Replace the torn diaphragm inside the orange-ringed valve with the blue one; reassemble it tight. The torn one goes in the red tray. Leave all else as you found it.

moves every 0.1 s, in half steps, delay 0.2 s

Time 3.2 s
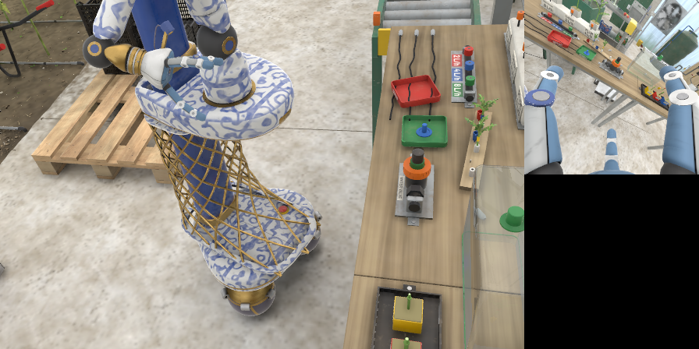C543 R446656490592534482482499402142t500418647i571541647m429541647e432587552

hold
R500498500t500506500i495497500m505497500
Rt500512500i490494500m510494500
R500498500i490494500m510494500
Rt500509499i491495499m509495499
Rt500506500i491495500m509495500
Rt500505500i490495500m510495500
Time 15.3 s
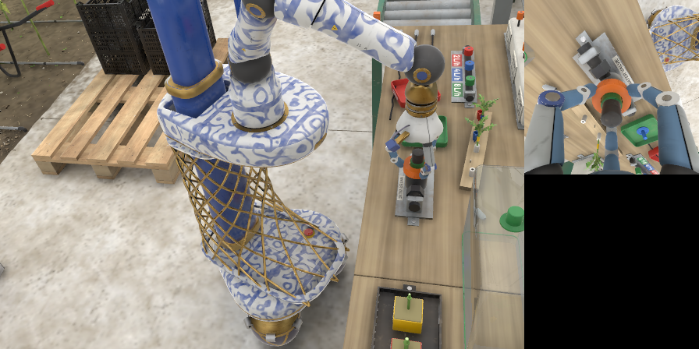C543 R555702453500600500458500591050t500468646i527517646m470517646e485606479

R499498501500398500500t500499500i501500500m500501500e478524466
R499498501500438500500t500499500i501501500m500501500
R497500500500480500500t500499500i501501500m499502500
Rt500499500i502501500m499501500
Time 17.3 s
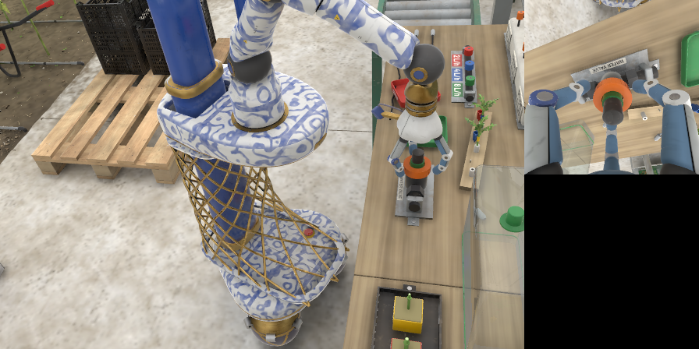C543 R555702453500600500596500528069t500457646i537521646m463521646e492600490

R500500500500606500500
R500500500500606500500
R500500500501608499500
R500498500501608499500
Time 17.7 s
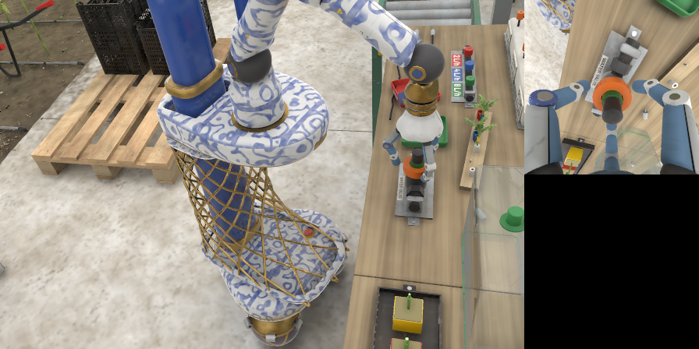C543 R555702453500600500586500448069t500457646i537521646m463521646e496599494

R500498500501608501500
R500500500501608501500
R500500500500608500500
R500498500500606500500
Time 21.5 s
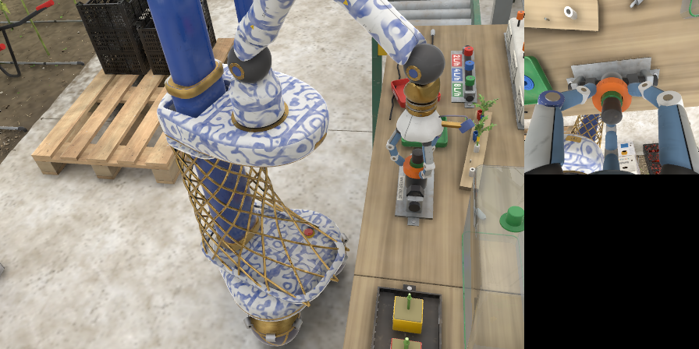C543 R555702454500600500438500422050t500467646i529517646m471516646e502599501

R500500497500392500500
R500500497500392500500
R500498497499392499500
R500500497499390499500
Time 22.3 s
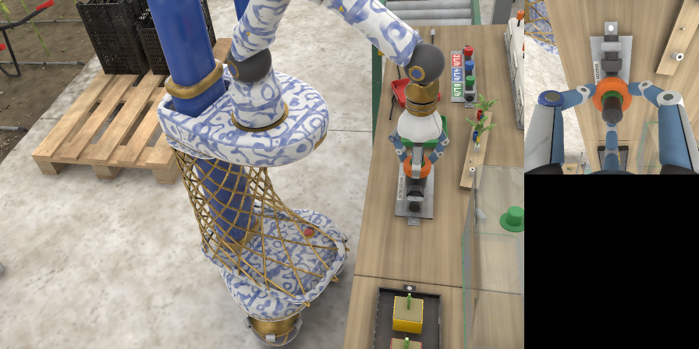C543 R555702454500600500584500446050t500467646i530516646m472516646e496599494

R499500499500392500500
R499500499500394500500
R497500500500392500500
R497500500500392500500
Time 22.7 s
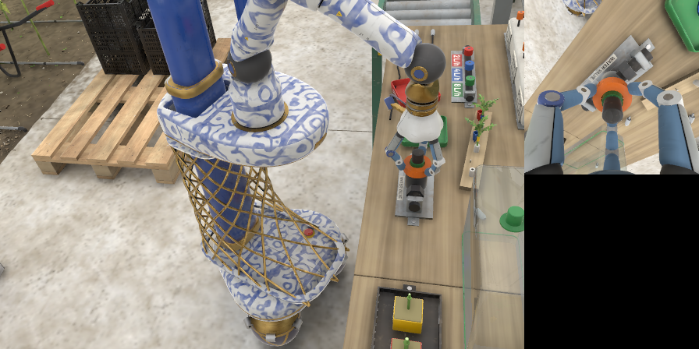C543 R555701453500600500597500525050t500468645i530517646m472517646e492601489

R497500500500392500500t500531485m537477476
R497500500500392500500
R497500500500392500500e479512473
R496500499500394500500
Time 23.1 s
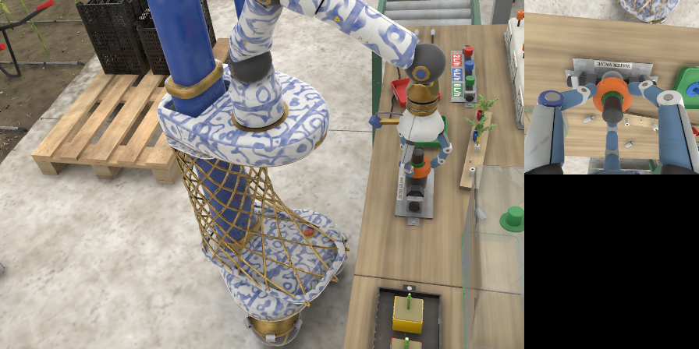C543 R555701453500600500547500588050t500468645i530517646m472517646e489602485

R494502500500394500500
R494502500500392500500
R496502499501392501500
R496502499500394503500
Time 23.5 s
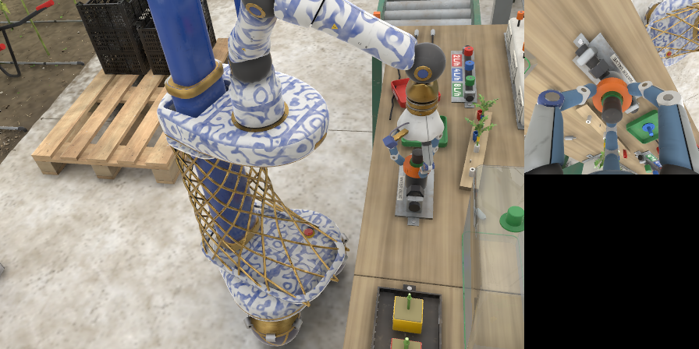C543 R555701454501600500466500594050t500467645i529517646m471516646e485605479

R496502499500392500500
R496502499500398500500
R496502499500438500500
hold
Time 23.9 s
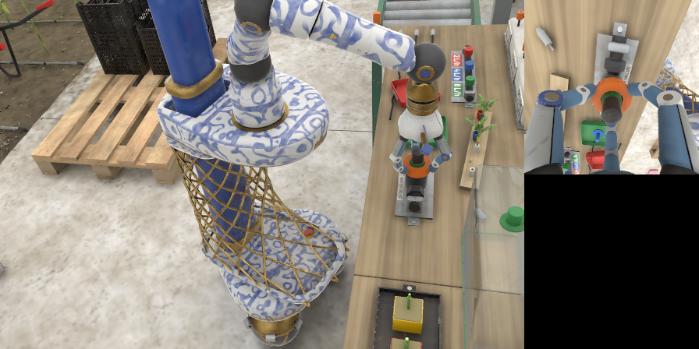C543 R555701454500600500409500541050t500467645i529516646m471516646e482609474

hold
R496502499499500501500
hold
Rt500525490i471480484m530483484
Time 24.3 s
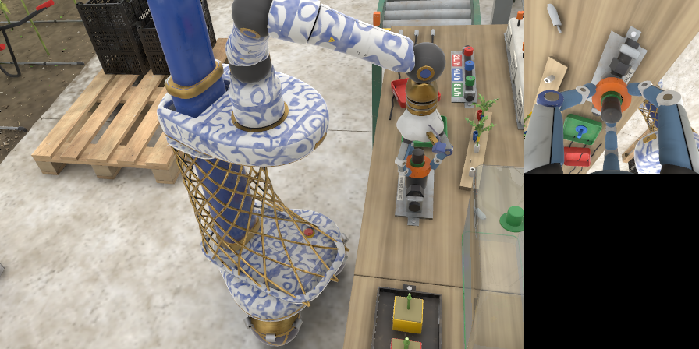C543 R555701454500600500405501532050t500467645i529516645m471515646e481610473

R497502497501502501500t500509498i489493497m511494497
R497504497t500499500i500500501m500500501e497508491
Rt500499500i501501500m499501500
Rt500499500i502501500
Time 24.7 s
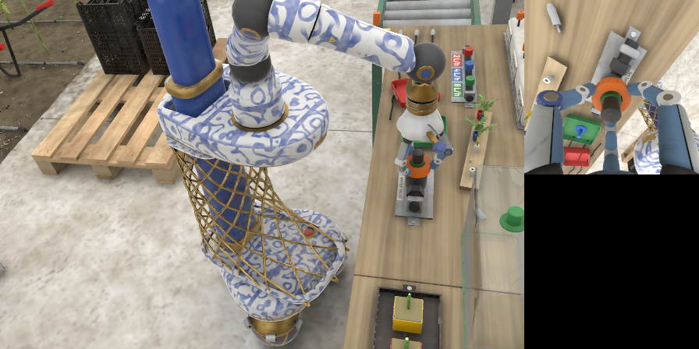C543 R555701454500600500405500532052t500465646i530516646m470516646e481610472

R497504500t500499499i502501499m500501499
R497500500500504500500t500496500i504502500m497503500
R500490500500516500500t500495500i504503500m496504500
R503480500500528500500t500495501m496504500
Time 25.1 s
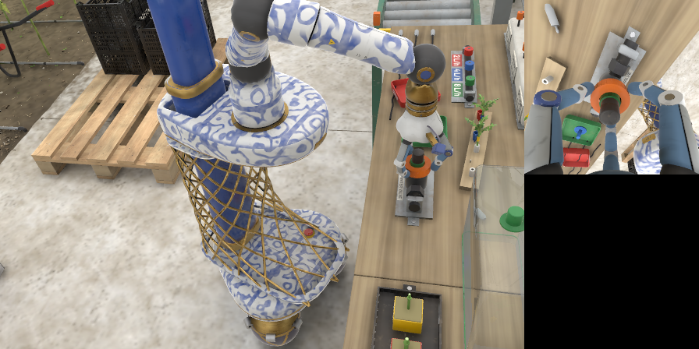C543 R555701453500600500406500534058t500462645i532518646m467517646e480610472

R504476501500532500500t500498501i502502501
R503476503500530500500t500502501i498499501m502499501
R501480501500520500500t500509500i493496500m508495500
R500484500t500512500i490494500m510494500
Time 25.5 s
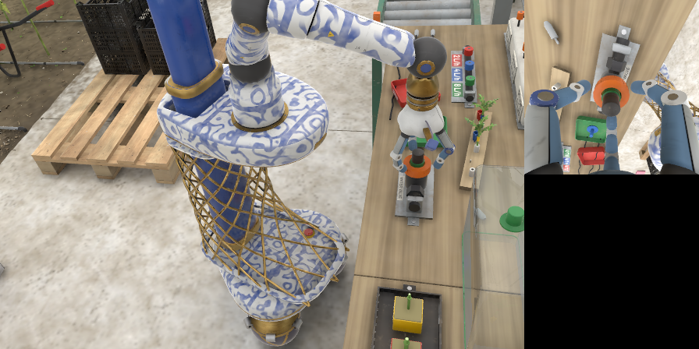C543 R555697453500600500416500554066t500458647i535520647m464521646e481608475

R500490500t500512500i490494500m510494500
Rt500511500i491495500m510494500
Rt500505498i494496498m507496498
Rt500501500i499499500m501499500
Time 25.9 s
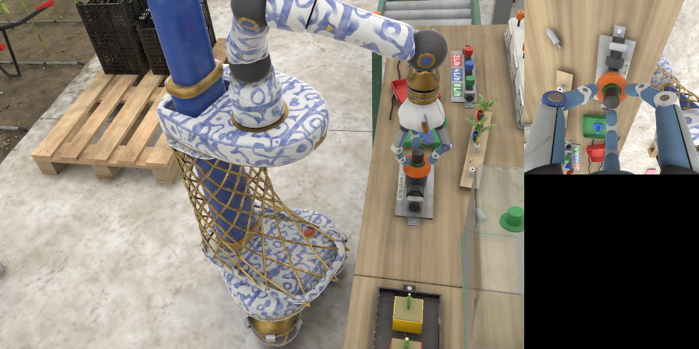C543 R555694454500600500417500556040t500472647i524514647m475514647e481607476

Rt500501500i499499500m501499500
Rt500508498i490495497m509495497
Rt500501500i499500500m501500500
Rt500502499i497499499m503499499
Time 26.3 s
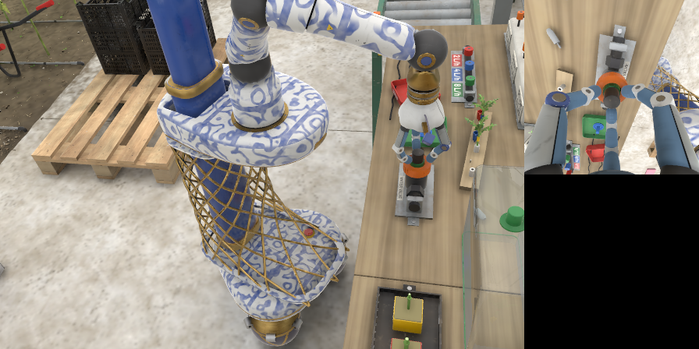C543 R555694454500600500417500556031t500476646i520511646m479512646e481607476

Rt500506498i493496497m508496497
Rt500514494i483490491m517490491
Rt500498502i502501502m498501502
Rt500500501i498499500m501499500
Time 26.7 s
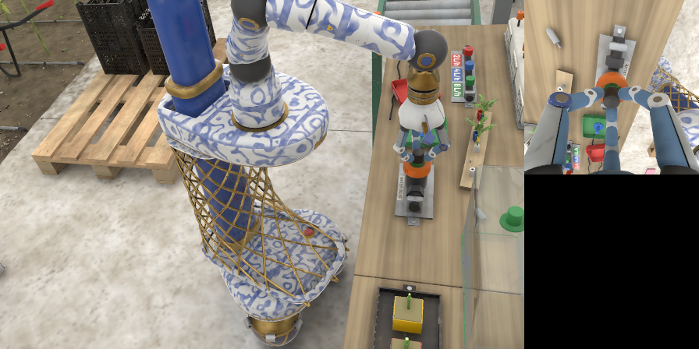C543 R555694454500600500417500556020t500481644i515509644m485509644e481607476

Rt500507497i490495495m510494495
Rt500516492i480489488m520489488
Ri481489488m520489488
hold
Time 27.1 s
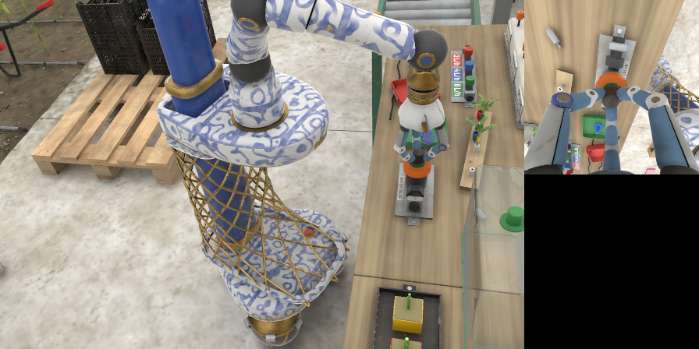C543 R555694454500600500417500556019t500481645i515508644m485509644e481607476

Rm518490489
hold
hold
R500496500
R500492500
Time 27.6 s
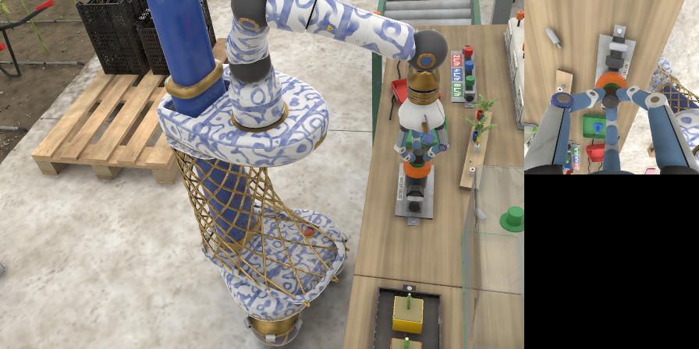C543 R555694454500600500417500556019t500481645i515508644m486508644e481607476

R500490500
R500490500
hold
R500494500
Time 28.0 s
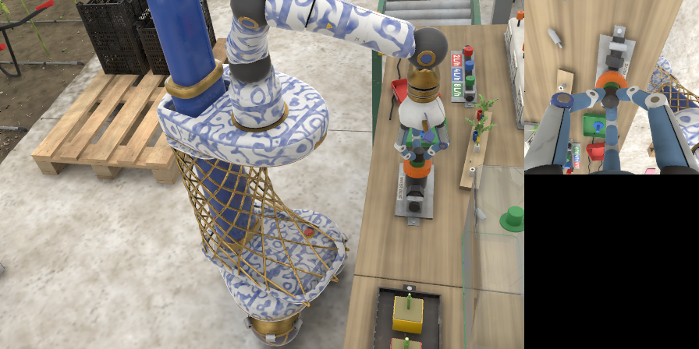C543 R555693454500600500417500556019t500481645i515508644m486508644e481606477

hold
R500496500
R500494500
R500494500
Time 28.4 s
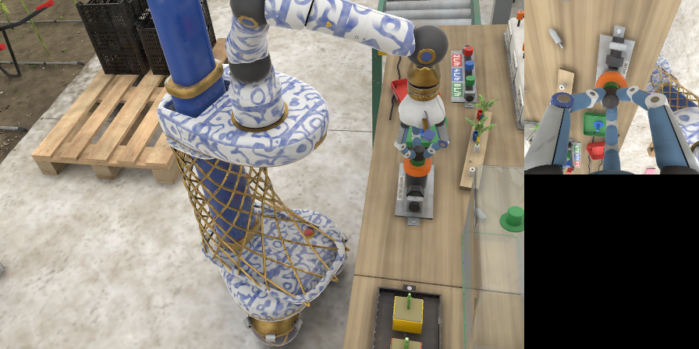C543 R555692453500600500417500556019t500481645i515508644m486508644e481606477

R500496500
hold
hold
R500478500
R499460499
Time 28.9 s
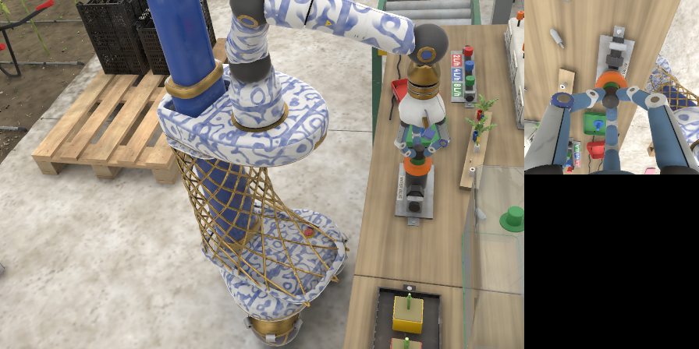C543 R555691453500600500417500556019t500481645i515508644m486508644e481606477

R495454486500502500500
R492458466500506500500
R487474438500512500500
R480492413500516500500
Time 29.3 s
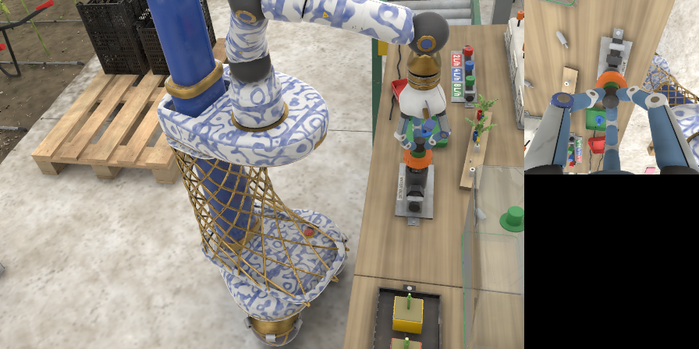C543 R555683451500600500418500557019t500481645i515508644m486508644e480604479

R479502404500516500500
R479502404500516500500
R479502404499516501500
R479504404499516501500
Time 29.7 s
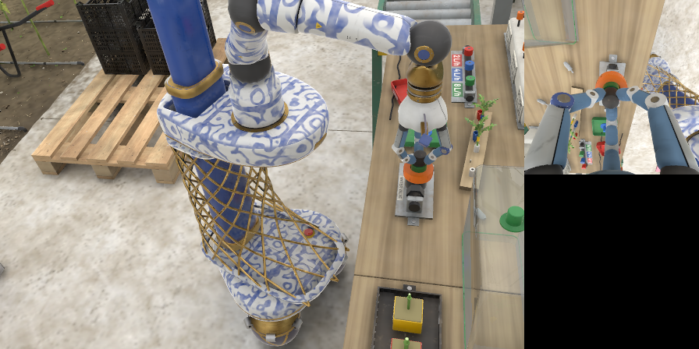C543 R550681432500600501425500566019t500481645i515508644m486508644e480611472

R479510406499516499500
R480522411499516499500i481491489m517489489
R485548430497512500500
R492576455497508500500
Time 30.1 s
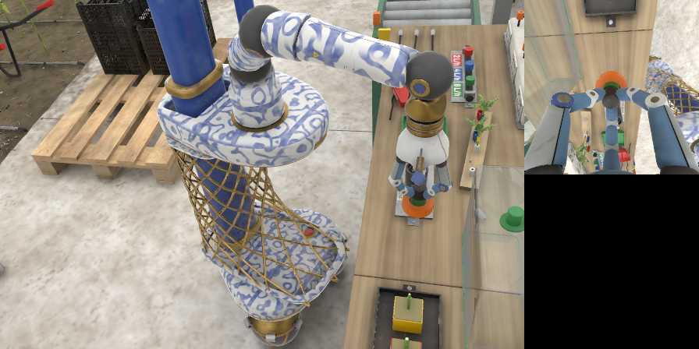C543 R545683411500600501434499575019t500481645i515508644m486508644e485622464

R496588479
R497586494
R500568500499500501500e492524486
R500548500t500511495i486493492m514492492
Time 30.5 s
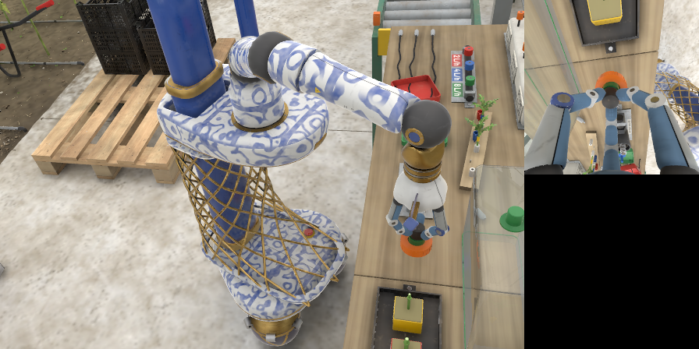C543 R543700402500600500438500579018t500481645i514508644m485508644e485630459

R500532500t500504499i495497498m505497498
R499520501t500499500i501500500m499500500
R501510501t500499500i501501500m499501500
Rt500498500i501501500m499501500
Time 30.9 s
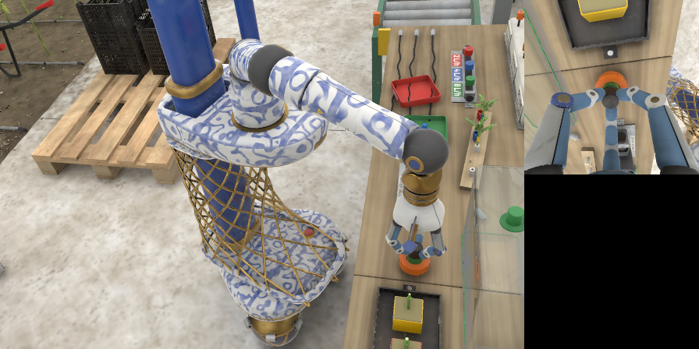C543 R543710402499600500438500579020t500480645i515508645m485508645e485633457

Rt500498500i501501500m499501500
Rt500497500i503502500m497501500
hold
Rt500498500i505503500m496502500
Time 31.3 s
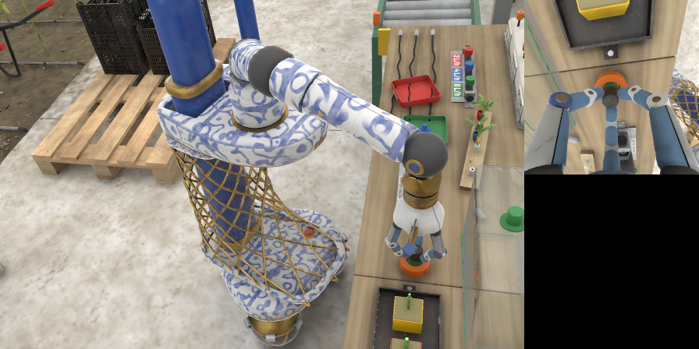C543 R543711402500600500438500579024t500478645i516509645m483510645e485633457

Rt500497501i505503501m496503501
Rt500497501m496503501
R500496500t500497501i503502501
R500480500i502501501m498502501
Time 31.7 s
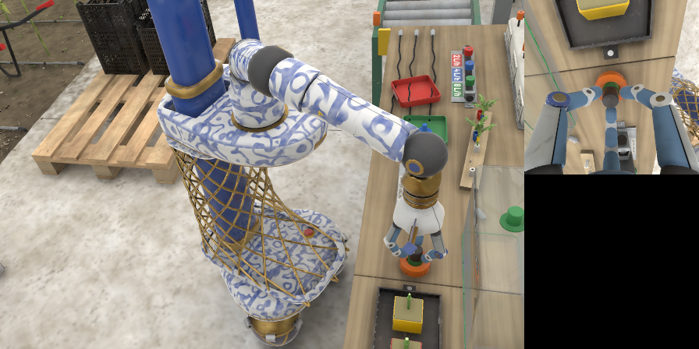C543 R543711403500600500438500579034t500475646i521512645m479512645e485633457

R500462500t500502500i499500501m501500501
R500446500i498499500m502499500
R500434506t500508497i490494496m510494496
R504430524500496500500t500501500i499500500m501500500
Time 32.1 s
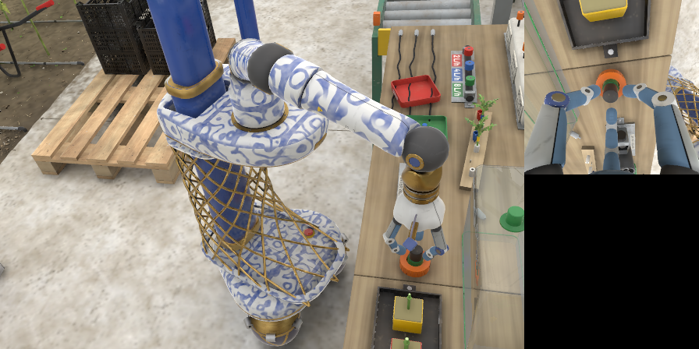C543 R543705402500600500438500579037t500474646i523513646m477513646e485630458

R509436547500492500500t500506498i492495497m508495497
R515464572500488500500t500498502i503502502m497501502
R520492589501484499500t500503500i496497499m504497499
R523502595503484500500t500497501i504502502m496502502
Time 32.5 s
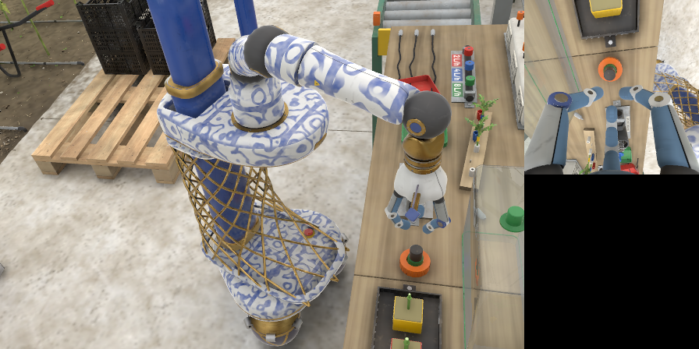C543 R545691410500600499435501576024t500479645i517510645m483510645e483620464

R521502596501484501500t500498501
R523504598501482501500
R520504595503482500500e494474523
R520502589501484499500e495478521
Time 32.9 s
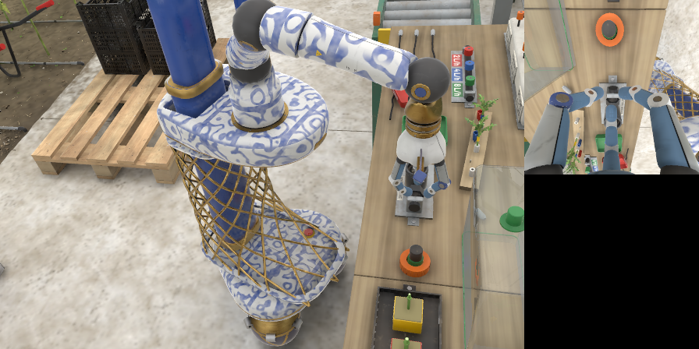C543 R550692431500600499426500567029t500477646i519511646m481511646e481611471

R517502581500486500500
R513502560501490501500
R509500538503494500500
R505500517
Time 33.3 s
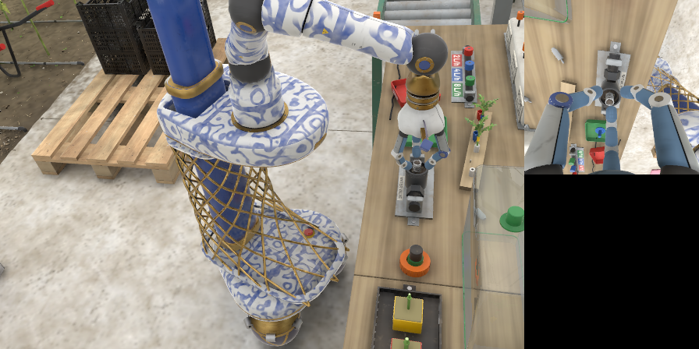C543 R554692450500600499418500558031t500476647i520511646m480511646e481607476

hold
R500500500
hold
R500502500
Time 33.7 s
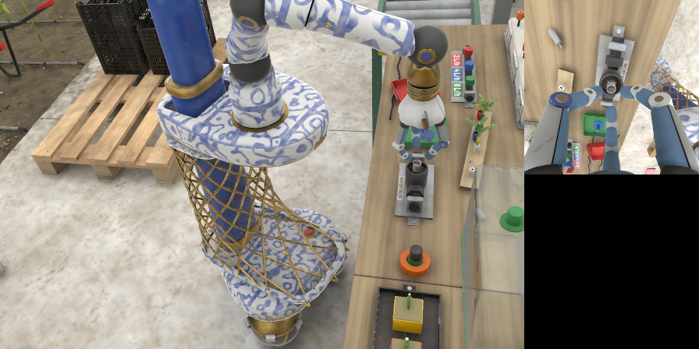C543 R555692454500600500417500556031t500476647i520511646m480511646e481606477

R500512500
R500522500
R500528500
R500528500t500503500i498499500m502499500
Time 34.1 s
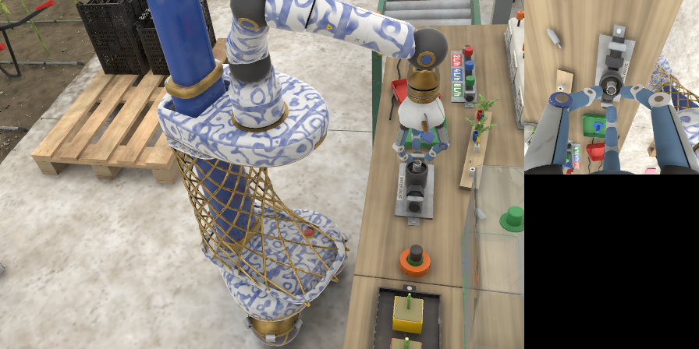C543 R555695454500600500417500556031t500476647i520511646m480511646e481607476

R500522500t500506500i496498500m504498500
R500516500
R500510500t500506500i496498500m504498500
Rt500506500i496498500m504498500
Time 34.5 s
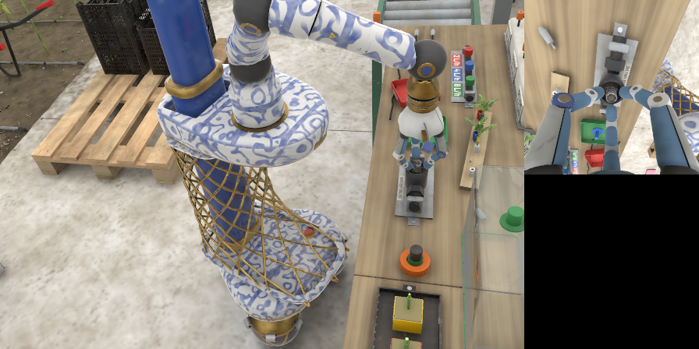C543 R555700454500600500417500556023t500481647i517510646m482510646e482609474

Rt500506500i496498500m504498500
Rt500506500i496498500m504498500
Rt500501500i500499500m501500500
Rt500504497i495497497m505497497
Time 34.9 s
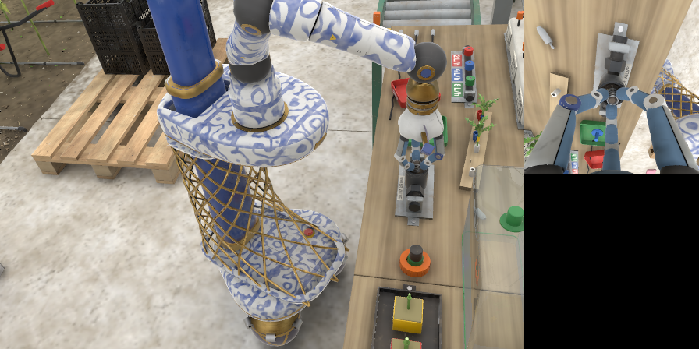C543 R555701454500600500417500556015t500487647i514509647m486508647e482609474

Rt500508495i490494494m510494494
Rt500510494i487493493m512493493
Ri488493494
Rt500509496
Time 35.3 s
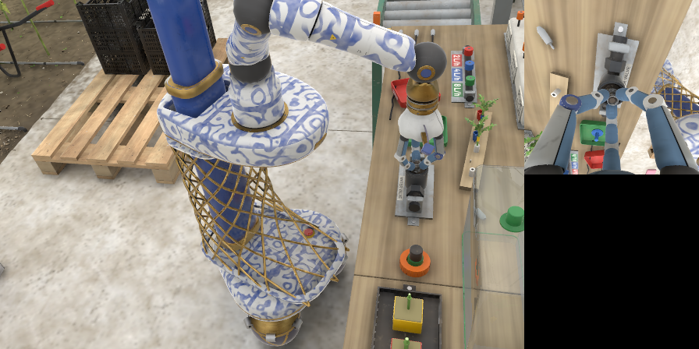C543 R555701454500600500417500556013t500488646i513508646m487508646e482609474

R500496500i489493494
R500480500
R500460500
R497448497
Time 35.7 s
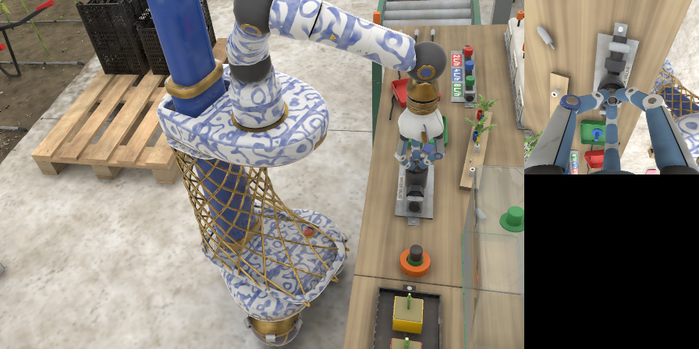C543 R555699454500600500417500556012t500488646i513508646m487508646e482608475

R492446489500502500500
R474462467500508500500
R457480441500514500500
R446494427500516500500
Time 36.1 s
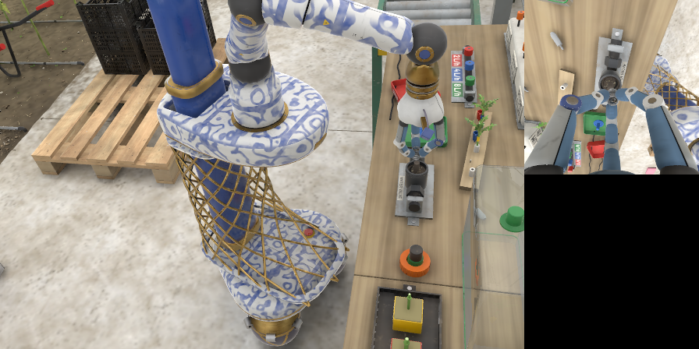C543 R553688450500600500419500559012t500488646i513508646m487508646e478605478

R442502423500518500500
R440512421500518500500
R443522424499518501500
R456548440499514501500
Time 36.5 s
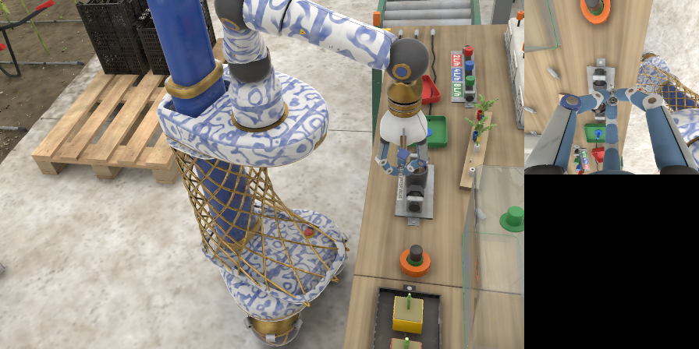C543 R540689433501600500427500569012t500488646i513508646m487508646e472607474

R471572461499510501500
R485588479e495534466
R496588493
R499570499
